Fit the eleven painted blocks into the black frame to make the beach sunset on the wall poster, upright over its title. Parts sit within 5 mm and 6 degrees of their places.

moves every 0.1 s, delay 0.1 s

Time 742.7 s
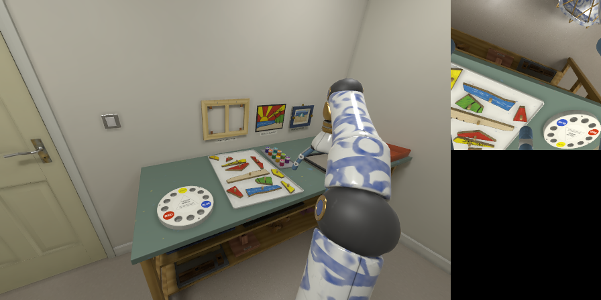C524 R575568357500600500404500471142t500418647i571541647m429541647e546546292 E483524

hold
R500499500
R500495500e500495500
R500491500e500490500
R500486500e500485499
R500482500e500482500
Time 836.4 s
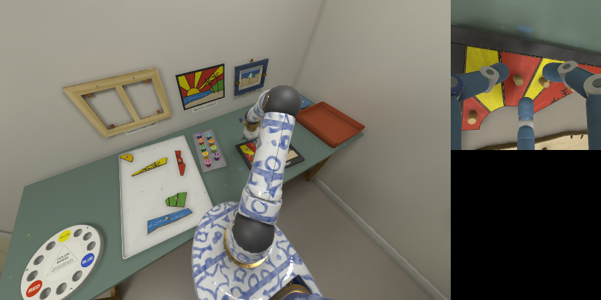C551 R536674415513593533598482511040t500472646i524514647m476514647e536559337 E471551

R447500486500496500500e467492498
R447500486500496499500e465493497
R446500487501495499500e464494496
R446500486501495500500e464496495
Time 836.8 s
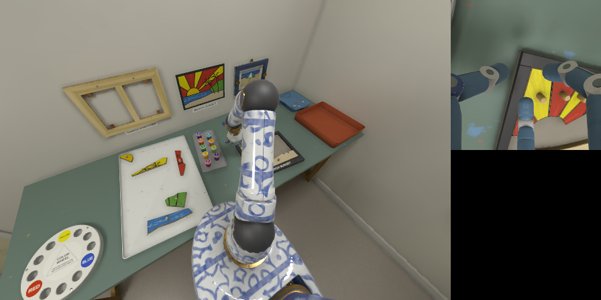C551 R512674409512593536597481517040t500472646i524514647m476514647e520554336 E471551

R447500486501496500500e465497494
R447500487501496500500e467499493
R446500487501495500500e468500492
R447500486502495500500e470501492
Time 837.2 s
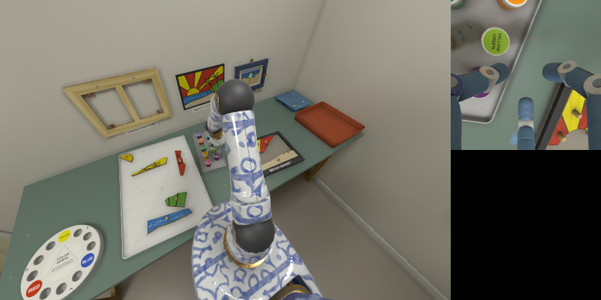C551 R489674403509592538595481524040t500472646i524514647m476514647e504553333 E471551

R447500486502496500500
R447500486501496500500
R447500487501495500500
R447500486501495500500
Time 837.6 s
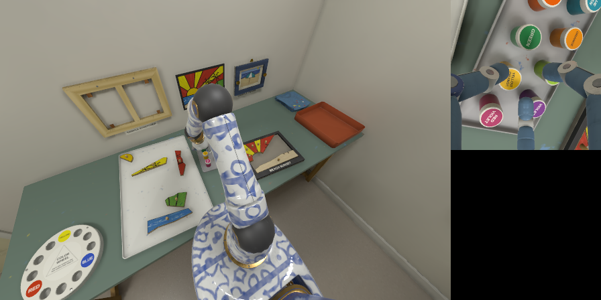C551 R465674397507591541593480529040t500472646i524514647m476514647e491554330 E471551

R447500486501496500500
R447500487502496500500e477509495
R446500487502495500500
R447500487502495501500
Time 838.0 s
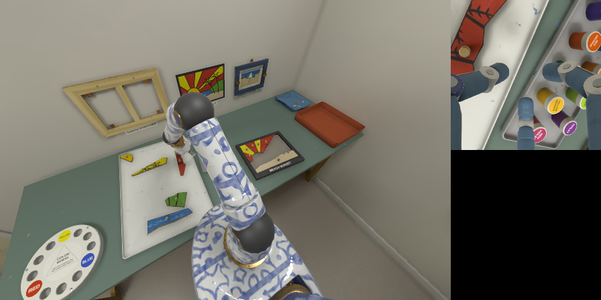C551 R442674392505590543591479535040t500472646i524514647m476514647e480557327 E471551

R447500486501495501500
R447499486501495500500
R447500487502496500500
R447500487502496501500e477520495
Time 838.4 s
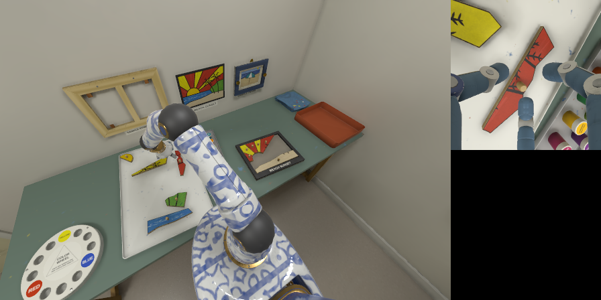C551 R418674386501589545588478541040t500472646i524514647m476514647e470563324 E471551

R448500487502495501500e479521496
R454503489501496501500
R461507490501497501500
R475514493501497500500
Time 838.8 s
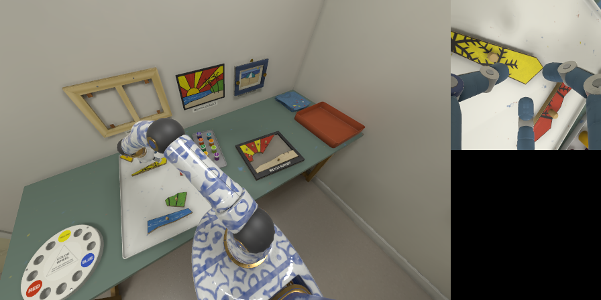C551 R397675380498589546586478546040t500472646i524514647m476514647e460573322 E471551

R487519497
R495516499
R499509500
R501504500
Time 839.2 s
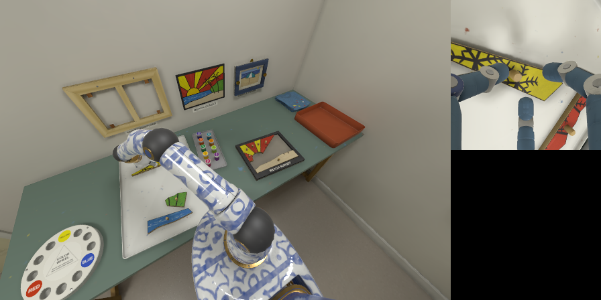C551 R391682379498588547585477547040t500472646i524514647m476514647e454581321 E471551

hold
hold
R500499500
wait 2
R500503500t500504500i495497500m504498500
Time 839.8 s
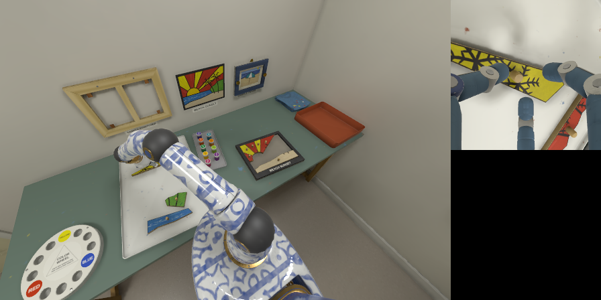C551 R391682379497588547585477547040t500472646i524514647m476514647e454582321 E471551

R500506501
R500510501t500504500m504498500
R501512500t500504500i495497500m504497500
R501512500t500504500i495497500m504497500
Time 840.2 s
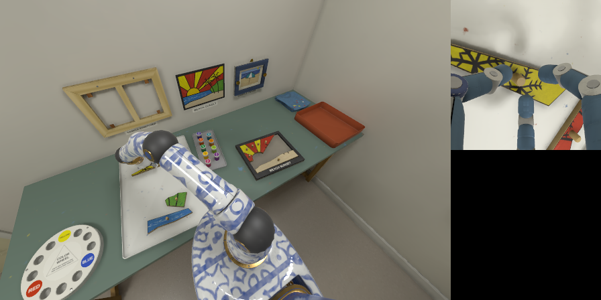C551 R391686379498588547585477547031t500476646i519511647m479512647e453583322 E471551

R500509500t500504500i495497500m504497500
R500504500t500504501i495497500m504498500
R500502500t500504500i495497499m504498500
Rt500504500i495497499m504498500
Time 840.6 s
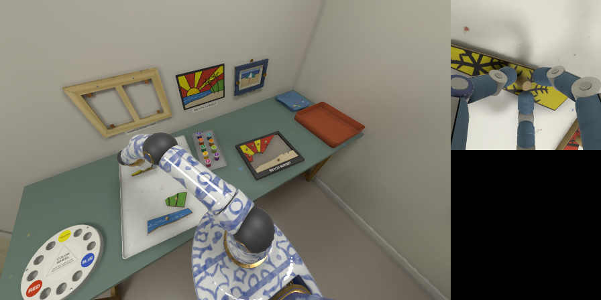C551 R391689379497588547585477547020t500481646i514508647m484509647e452586322 E471551

R501502501t500505500i495497500m504497500
Rm504497500
R501502500t500504501i501500500m504497500
Rt500500501i498499499m500499500
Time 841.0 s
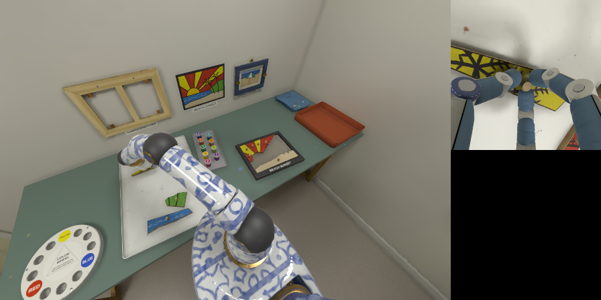C551 R391689379497588547585477547011t500486646i511506648m488507647e452586322 E471551

Rt500502498i493496496m504497497
Rt500505497i488493494m508494495
R501501501t500507496i486492492m511493493
R501499500
R501496500
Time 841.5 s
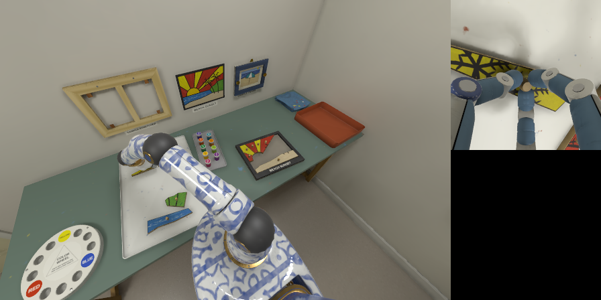C551 R391689379497588547585477547009t500488646i510505647m489507646e452586322 E471551

R500488500t500505498i491496496m507496497
R500480500i492496496
R500476500e509485501
R500475500
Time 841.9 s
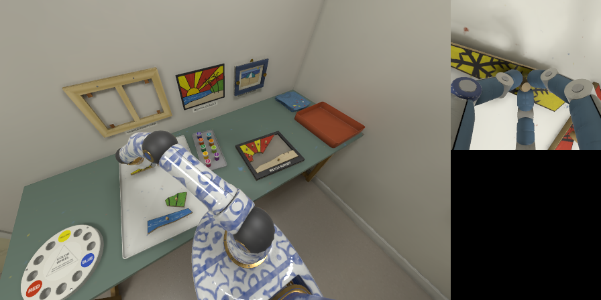C551 R391684379497588547585477547009t500487646i510505647m488506646e453583321 E471551

R500480500
R500488500
R500495500
R500498501
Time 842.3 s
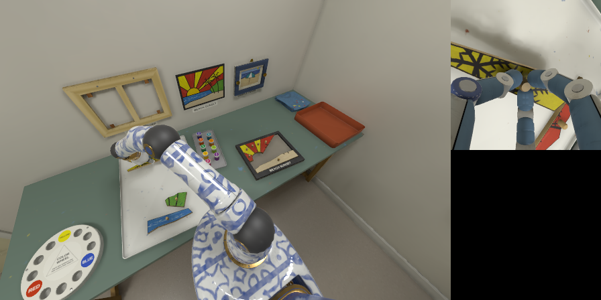C551 R391676379497588547585477547009t500487646i510505647m488506646e456578321 E471551

hold
hold
R504498500
R510497502
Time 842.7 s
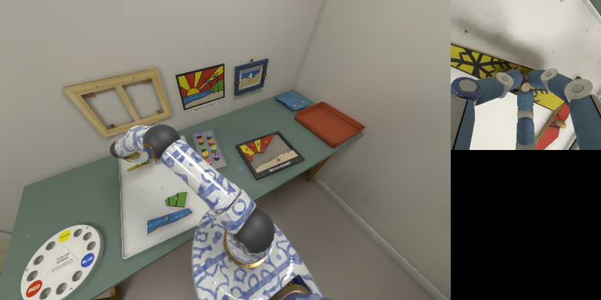C551 R391676379497588547585477547009t500487646i510505647m488506646e456578321 E471551

R522494505500499500500i492496496m508497496
R534493508500498500500
R546493510499498500500t500506497m509496495
R552495512499497500500e530473507
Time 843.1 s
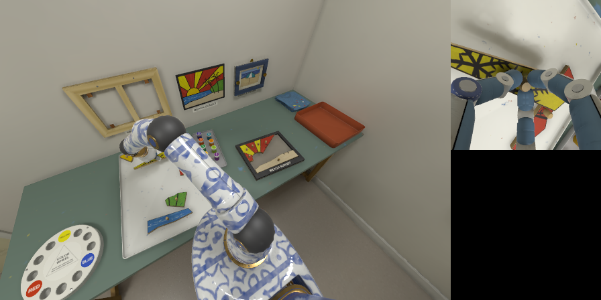C551 R403673382496588547584477549009t500487646i510505647m488507646e461571322 E471551

R554498513499497499500
R555499513498497499500t500505498m508497496
R554499512498497499500t500505497
R555499512499498499500t500506497i490495495m510496495
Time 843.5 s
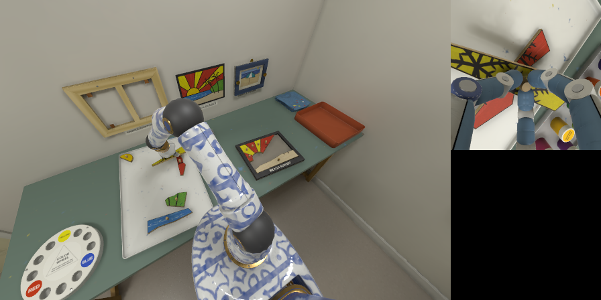C551 R427672388494589545582478553009t500487646i510505647m489507646e474560324 E471551

R555500513499498499500t500505498i492496496m508496496
R554500513499497499500t500505498e530488508
R554499513499497500500
R554499513499497500500
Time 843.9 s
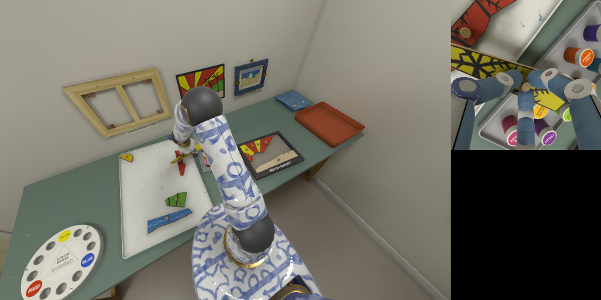C551 R450673393493589544579478557009t500487646i510505647m489507646e485554326 E471551

R555500513499497499500
R554500513498498499500
R554499513498498499500
R555499513499497499500
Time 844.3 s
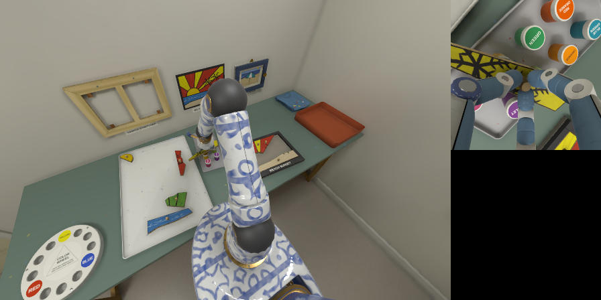C551 R474672399492590542577479560009t500487646i510505647m489507646e499551329 E471551

R555500513500497500500e550502508
R554500513499497500500
R555500513499497500500
R555499513500497500500
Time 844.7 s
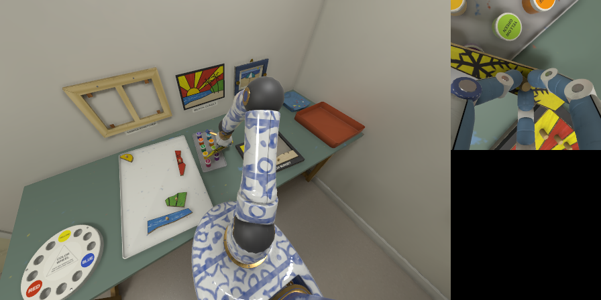C551 R498672404491591540574479564009t500487646i510505647m489507646e521551333 E471551

R554499513500497499500
R556499514499498499500
R556500513499498500500e556522492
R556500513500497500500e552524489
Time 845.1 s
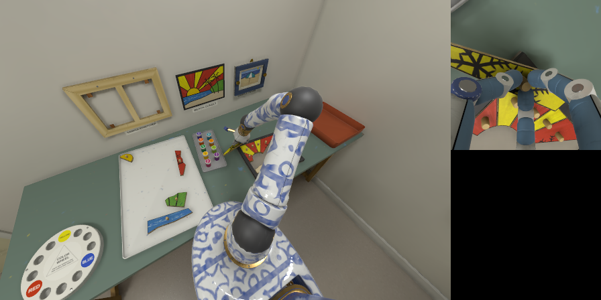C551 R522672410490592539571479568009t500487646i510505647m489506646e546557332 E471551

R556500513500497499500e546525489
R555500513500497499500
R555501513500497499500
R555501513499497499500
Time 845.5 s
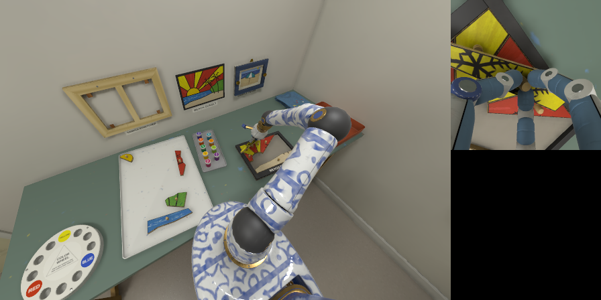C551 R546673416489592537567479571009t500487646i510505647m489507646e566568327 E471551

R554500513499497499500
R553501512500497499500e522530495
R548504511500498499500e517529498
R541508509500498499500
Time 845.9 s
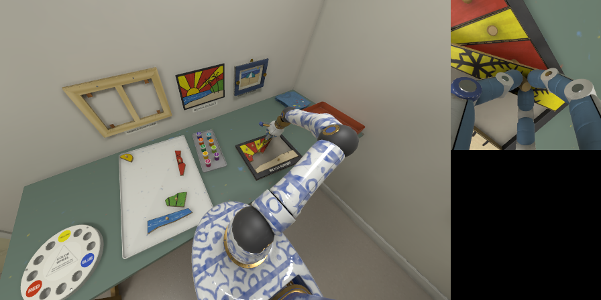C551 R569673421488593535564480574009t500487646i510505647m489507646e578580325 E471551

R526515506t500507497i490496495m510495495
R513520504t500508496i489495494m511495494
R505517502m511494494
R501511500t500505497i492496496m508496496
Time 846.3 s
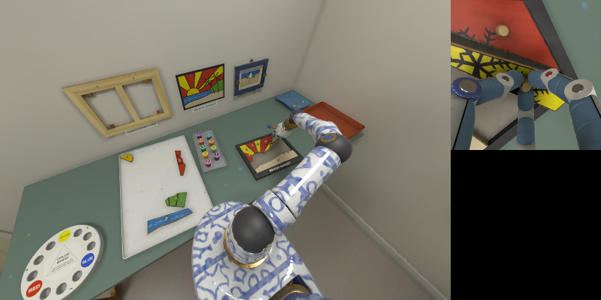C551 R579680423487593535562480576008t500488646i509506647m489507646e581591326 E471551

hold
R499501500
hold
hold
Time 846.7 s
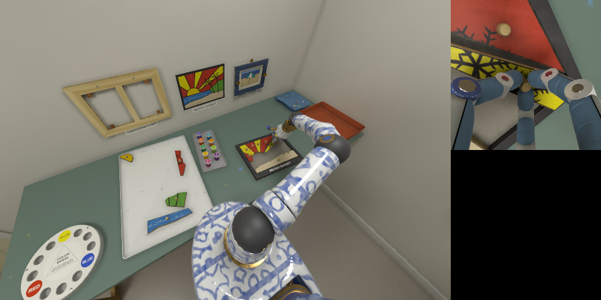C551 R579682423488593535562480575009t500487646i510505647m489507646e581592327 E471551

hold
R499500500
R498502500500501500500
R498503500
R499503500500501499500
R500503500
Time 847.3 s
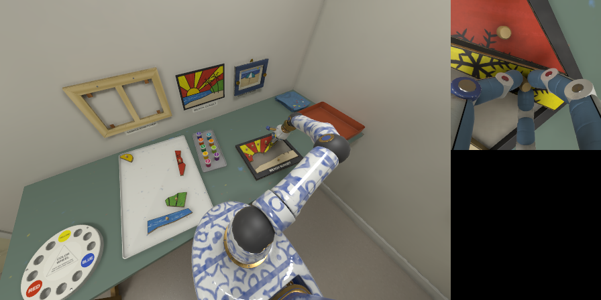C551 R578683423489593535563479575009t500487646i510505647m489507646e581592327 E471551

R500503500
R500505499
R500505500
R500505501
